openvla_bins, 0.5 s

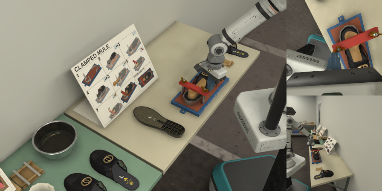R 294 -36 1551, 0 73 69, -58 -56 59, 0. Base. Camera 1156, 0 -73 -68

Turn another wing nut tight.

98 129 128 128 128 128 0 128 128 128
